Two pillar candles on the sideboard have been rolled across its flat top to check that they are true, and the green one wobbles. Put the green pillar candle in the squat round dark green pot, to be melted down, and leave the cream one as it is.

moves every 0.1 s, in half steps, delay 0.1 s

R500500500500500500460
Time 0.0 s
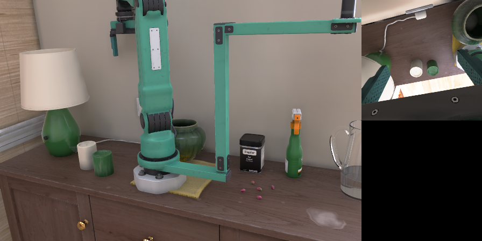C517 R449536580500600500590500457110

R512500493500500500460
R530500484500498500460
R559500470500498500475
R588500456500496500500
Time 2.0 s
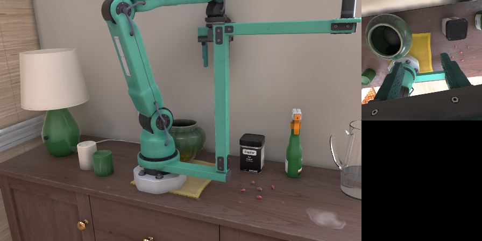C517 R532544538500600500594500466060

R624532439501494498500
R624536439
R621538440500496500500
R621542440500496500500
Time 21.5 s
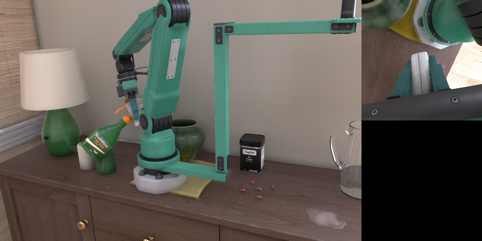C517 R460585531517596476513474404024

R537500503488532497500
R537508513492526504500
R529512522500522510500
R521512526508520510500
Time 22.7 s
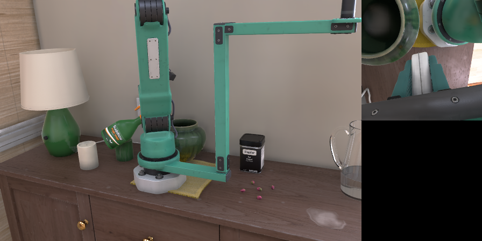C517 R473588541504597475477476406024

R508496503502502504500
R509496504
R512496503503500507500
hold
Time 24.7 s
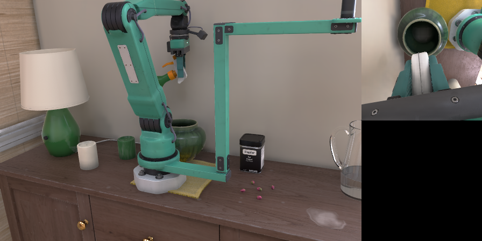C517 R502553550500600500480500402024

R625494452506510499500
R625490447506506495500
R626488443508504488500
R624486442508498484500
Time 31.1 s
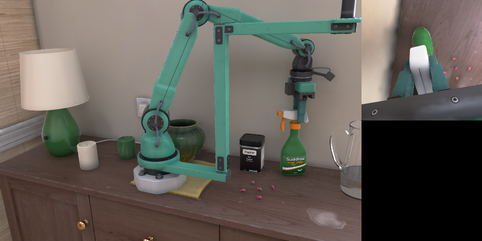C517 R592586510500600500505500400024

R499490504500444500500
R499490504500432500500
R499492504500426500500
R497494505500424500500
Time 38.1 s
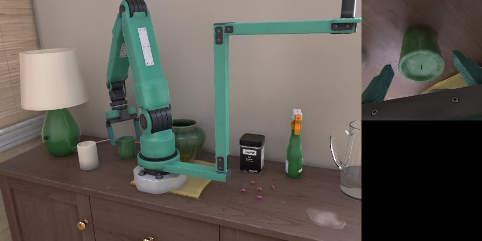C517 R443617561513597479584500554096

R500500500500500500460
R500500500500500500460
R500500500500500500490
R500500500500500500490
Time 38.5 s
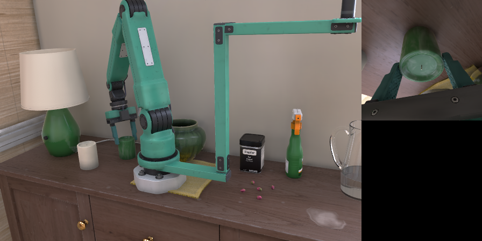C517 R442617561513597479584500554065

R500500500500500500490
R500500500500500500490
hold
hold
hold
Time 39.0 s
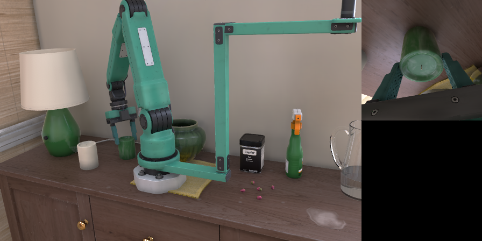C517 R442617561513597479584500554064

hold
hold
hold
hold
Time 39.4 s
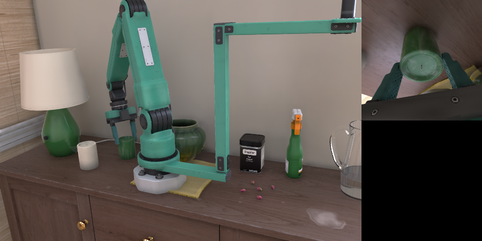C517 R442617561513597479584500554064

R500488500500502500500
R504470501500504500500
R506434499501512498500
R511400498502520497500
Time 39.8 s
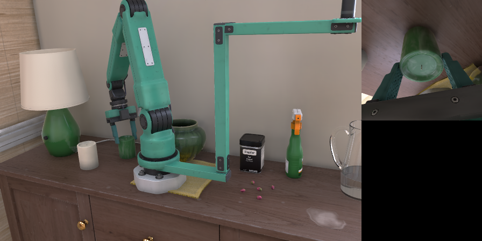C517 R443615561513597479585500553064

R525376495502528497500
R541370489502532497500
R559376485502538497500
R574388480501542496500
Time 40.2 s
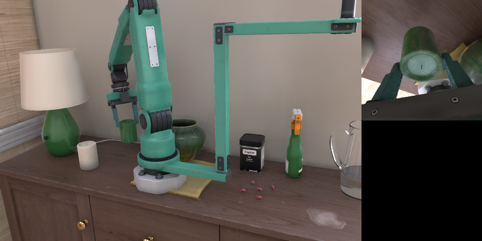C517 R447596560512597479591497541064

R586406476499546497500
R595422475498546499500
R598442473500548500500
R601456472499548502500
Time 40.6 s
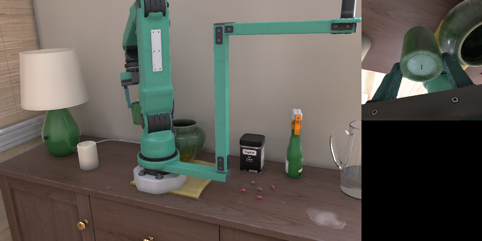C517 R461579557508597477599496516064

R601472472499548502500
R601484472499548504500
R597498474499548504500
R593510477499546504500
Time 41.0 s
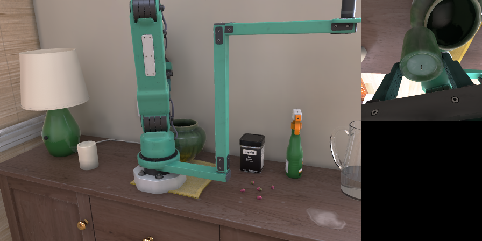C517 R480573552499597476599498487064

R575518483501536503500
R554522488501526503500
R528518495500516500500
hold
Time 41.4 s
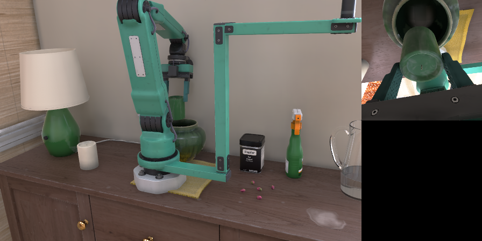C517 R494575549491597477594500465064

hold
hold
hold
R503510502
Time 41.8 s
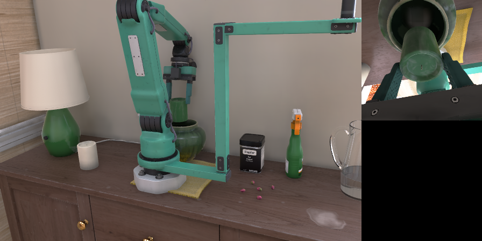C517 R495577548491597477592500461064

R504524505
R505548506
R503566507
R502580504
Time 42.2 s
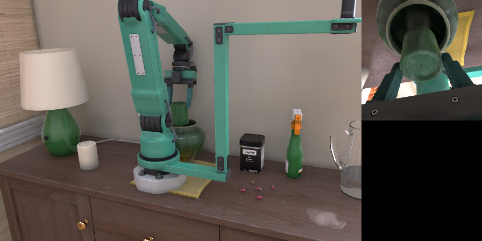C517 R496582549490597477592500461064

R502586504
R502588501
R502588501
R500584500
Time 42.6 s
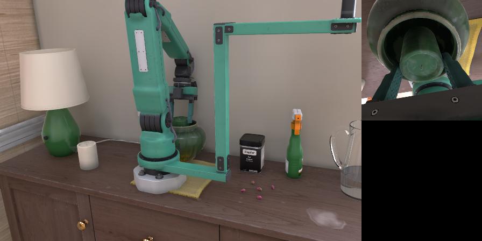C517 R496597550490597477592500461064

R500580500
R500566500
R500550500
R500532500
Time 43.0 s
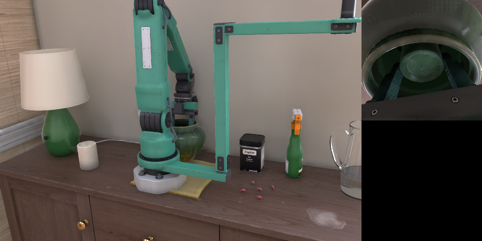C517 R496611550490597477592500461064

R500518500
R500508500
hold
hold
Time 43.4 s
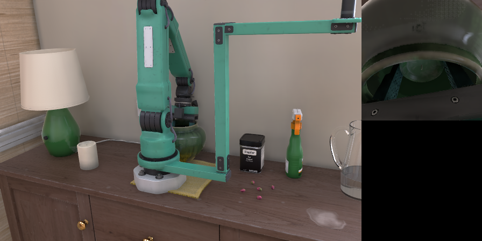C517 R497614550490597477592500461064

R496502502501500498500
hold
hold
R500498500500500500500
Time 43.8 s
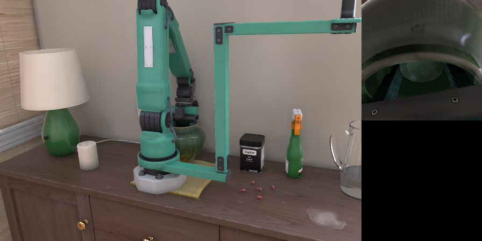C517 R497614550490597477592500461064

hold
hold
hold
hold
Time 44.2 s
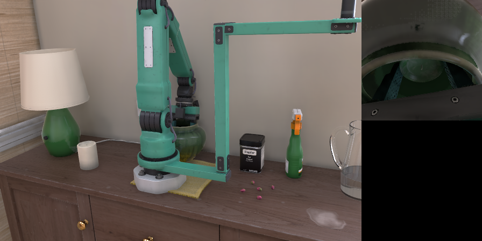C517 R497614549490597477592500461064

hold
hold
R503502499500500500510
R500502500500500500507
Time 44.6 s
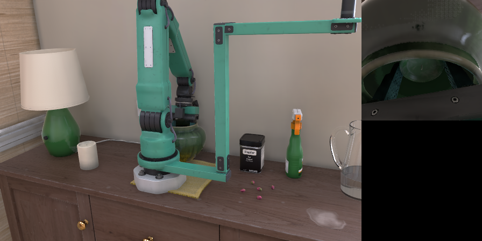C517 R497614549490597477592500461064

hold
hold
R497500501
hold
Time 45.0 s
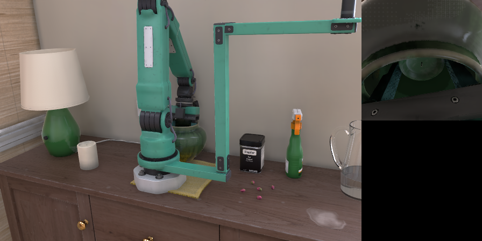C517 R497614549490597477592500461071

hold
R499494502
R498486503501500498500
R496456502
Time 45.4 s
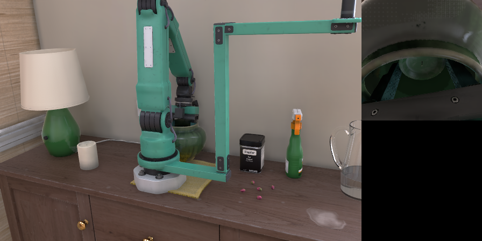C517 R497613550490597477592500461071

R497422501
R500390500
R499372497500500500539
R498364496
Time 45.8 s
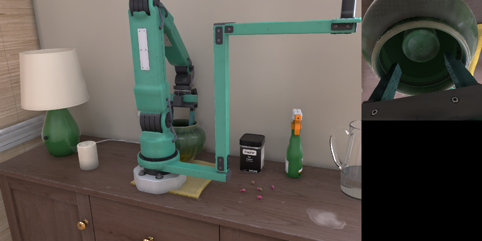C517 R496600550491597478592500461071

R497362493
R497380493
R499408494
R498444496
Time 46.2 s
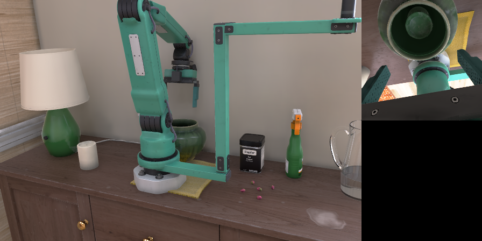C517 R496578549491597478592500461110

R499472497
hold
hold
hold
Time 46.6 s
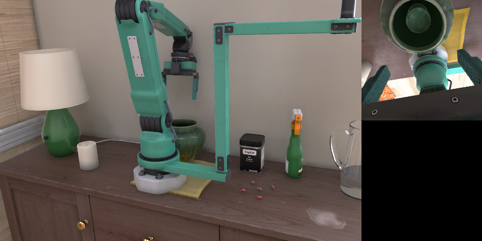C517 R496572549491597478592500461110

hold
hold
hold
hold
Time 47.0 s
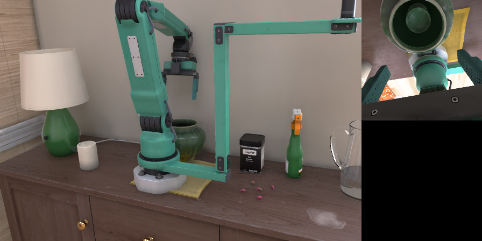C517 R496572549491597478592500461110

hold
hold
hold
hold
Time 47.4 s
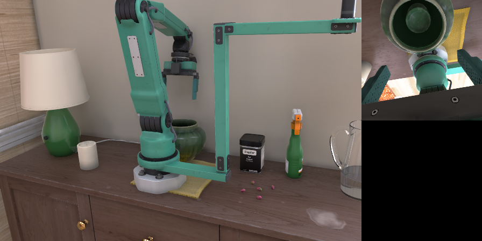C517 R496572549491597478592500461110

done
